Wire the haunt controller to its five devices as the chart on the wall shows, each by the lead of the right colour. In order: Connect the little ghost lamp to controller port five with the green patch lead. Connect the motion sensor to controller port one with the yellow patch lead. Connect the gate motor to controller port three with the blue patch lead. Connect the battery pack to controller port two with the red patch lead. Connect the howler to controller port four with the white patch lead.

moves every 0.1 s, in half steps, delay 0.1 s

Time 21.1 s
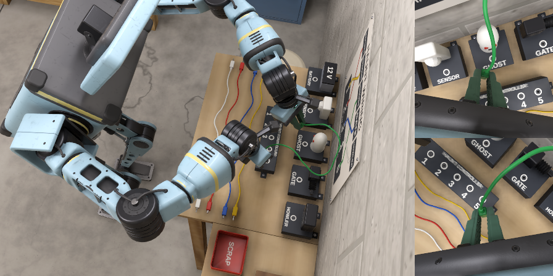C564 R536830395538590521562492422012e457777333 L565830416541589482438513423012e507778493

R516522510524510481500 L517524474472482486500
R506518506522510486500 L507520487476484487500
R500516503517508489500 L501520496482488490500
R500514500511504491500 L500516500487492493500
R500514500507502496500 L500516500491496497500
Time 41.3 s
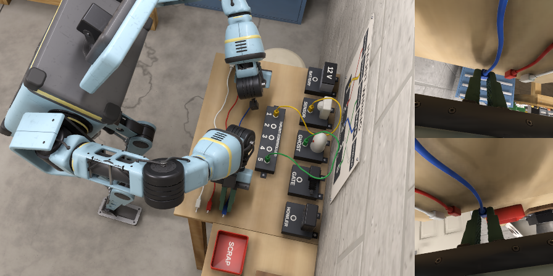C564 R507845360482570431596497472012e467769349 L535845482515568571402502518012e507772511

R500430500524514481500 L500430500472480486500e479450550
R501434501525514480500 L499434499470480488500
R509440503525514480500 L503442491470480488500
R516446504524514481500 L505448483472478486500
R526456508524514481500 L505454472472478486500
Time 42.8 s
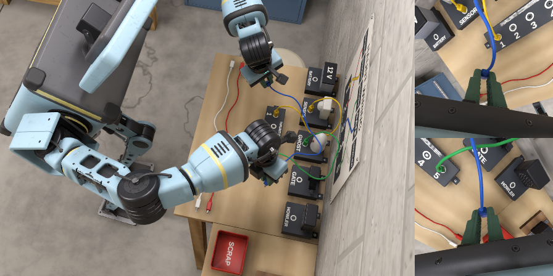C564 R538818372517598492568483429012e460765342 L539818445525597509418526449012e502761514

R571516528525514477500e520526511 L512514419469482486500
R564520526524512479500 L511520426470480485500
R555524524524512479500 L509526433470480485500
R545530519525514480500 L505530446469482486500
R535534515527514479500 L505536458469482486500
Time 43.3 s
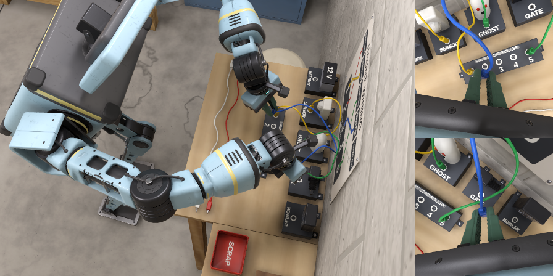C564 R556822379536593511555488418012e465773344 L542822424537592488433518428012e504764505

R526540511525514477500 L504540470470480485500e506514503
R514540508524512479500 L501542482472480486500e506514506
R506536506520510483500 L500538492474484489500e507518510
R500532503517508486500 L500534497480488492500
R500528503511506491500 L500528500487492493500
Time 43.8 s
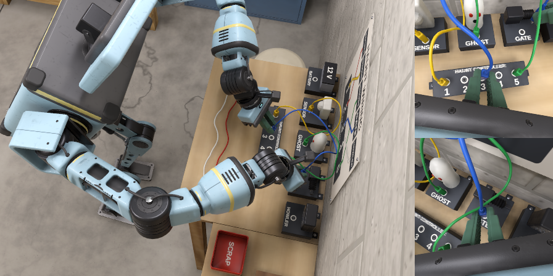C564 R563832381556579525542499409012e461783335 L543834416553580471450502414012e506771507

R500526500506504497500 L500524500493496496500
R500512500 L500514500
hold
hold
hold
R500506500 L500506500
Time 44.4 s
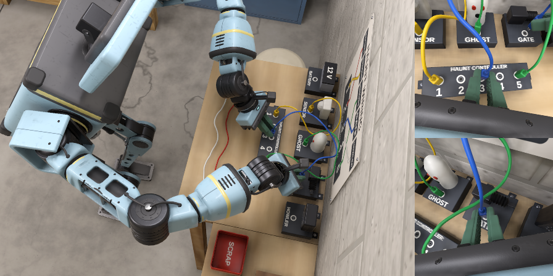C564 R563836381559576527540502408012e461785334 L543838417556577469452499412012e507773507

R500512500501500499500 L501510501500498500500
R500514500 L501510501
R499510499e500496500 L500508500
R500510500 L499510499
R501510501 L499512501
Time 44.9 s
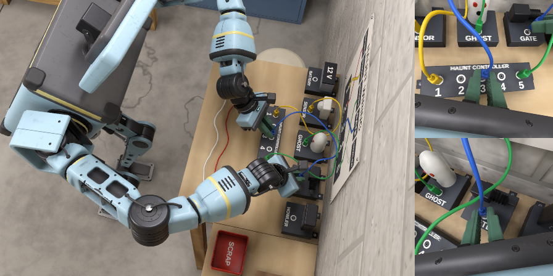C564 R563839381560575527540502408012e461786334 L543840417556577470453499412012e507775506

R500514500 L500514500
R500514500 L500516500
R500514500
L500512500
hold
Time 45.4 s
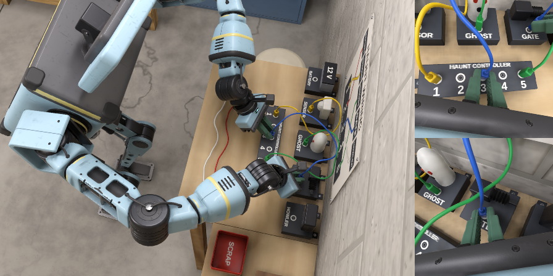C564 R563840381561575528540502408012e461786334 L543842417557576469453499412012e508776507

hold
R500518500 L500516500e500500494
R500524500 L500524500
R499532499 L499530499
R499536499499498504500 L497536500
R499534499 L497530500
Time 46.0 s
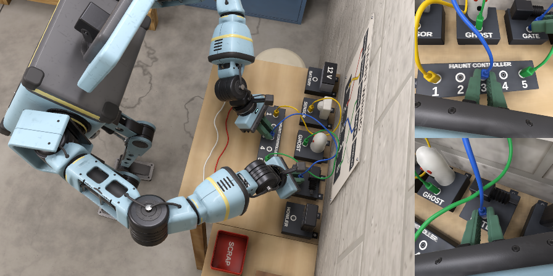C564 R563841381561574528540501408012e461787334 L543843417558576469453499412012e508776506

R499526499 L497528500
R500516500 L500516500
R500504500 L500504500
R500500500 L500500500
hold
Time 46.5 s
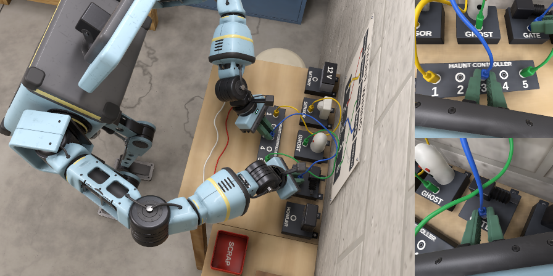C564 R563842381560575528541501409012e461788334 L543843417557576469453499412012e508776506

hold
R500500500500500500510 L500500500500500500510
R500500500500500500507 L500500500500500500507
hold
hold
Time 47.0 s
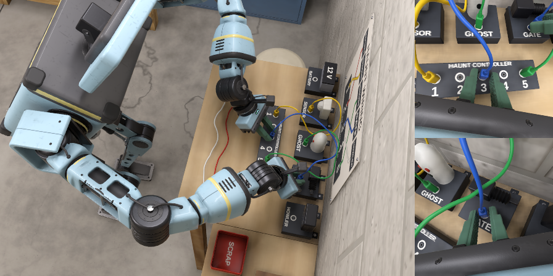C564 R563842381560575528541502409019e461788334 L543843417556577469453499412019e508776506

R493490496 L493490504
R480472489 L482470510
R470452485496498504500 L472450514506504503500e487458516
R466440483486492511500e484456493 L469438517516512507500e482446513
R469442486480486517500e496456507 L476440519523520511500
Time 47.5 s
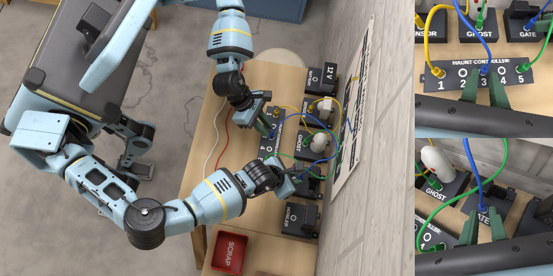C564 R558835379558577527542500409019e457781331 L539835419554579471451501413019e505768509

R474456492479484519500e500462514 L486454523526522514500
R474470495478484517500 L492466526528522514500
R469476495476484519500 L492474531528522514500
R460480492478484520500 L489480540527522512500
R455484492478486520500 L489484548527522512500
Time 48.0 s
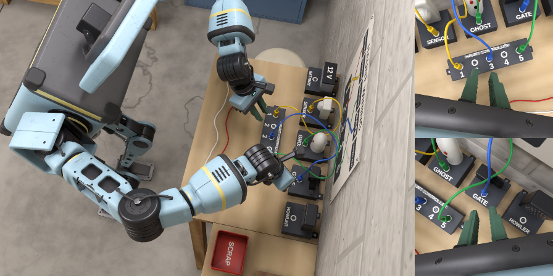C564 R550825377542589518555491417019e458774334 L535825425540589481434513426019e503762511

R446488492478486517500 L486486554527522512500
R438490492478484517500 L484490562527522512500
R433494488476484519500e484470499 L481494568528522514500
R432498489476484519500 L482498569528522514500
R431498491478484520500 L482500569527522512500e492492526
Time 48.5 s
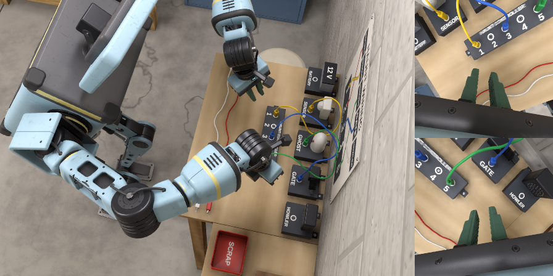C564 R535822375524597502568485429019e455767335 L531821441527596497418521446019e502760518

R431500491478484520500 L482500569527522512500e490490524
R432500489479486519500 L482500569527520512500
R432502489479486519500 L482502569528520514500
R432506489476484519500e492482503 L482506567530522512500
R436512491476484519500e494482506 L482512564527522512500
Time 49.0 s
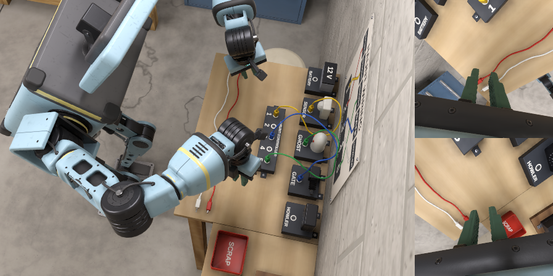C564 R516822372508598484581484443019e451762334 L526821461517597517407521471019e500759526

R442516493478484520500e502488510 L485516558527522512500
R450522493478484520500 L486522551528522514500
R459528493476484519500 L489528543528522514500
R466532495478484517500 L492532534527522512500
R475536497479486519500 L493536524526522511500
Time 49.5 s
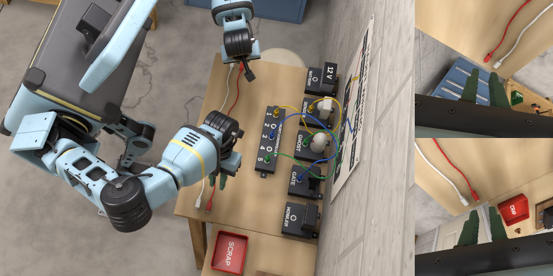C564 R500827370495593463591489460019e452759336 L522827476512591539401514497019e500761528

R484540499479486519500 L496540516527522512500
R492540500479486516500 L499538507526520511500e514512460
R497534500483488514500 L500534503521516510500
R499528499487490510500 L500528500514512506500
R500526500492494506500e516508518 L500526500509508503500
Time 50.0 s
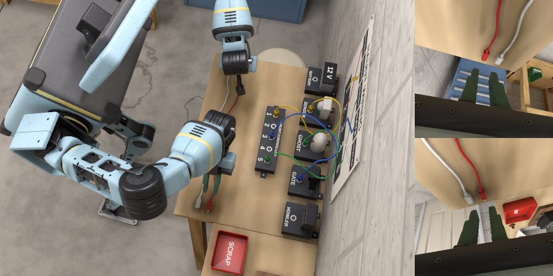C564 R496837370487582445597497474019e460763344 L521837480512581558402502518019e503765519

R500518500 L499518501504504501500
R500508500 L499510501
hold
hold
hold
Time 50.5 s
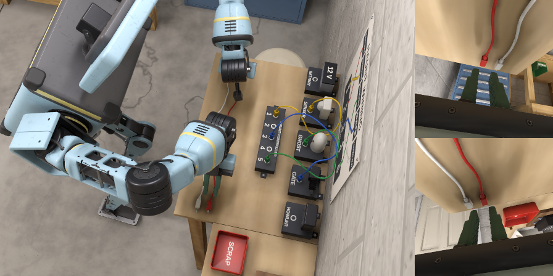C564 R496841370487580441597499477019e463764346 L521841480513579561402499522019e505767517

R498512487490500502500 L504510513510500498500
R496522476480500506500 L507522524520502497500
R497530475473500507500 L507530527525502494500
R498530479475500506500 L506530523525502494500
R498528487483500503500 L503528514517500497500
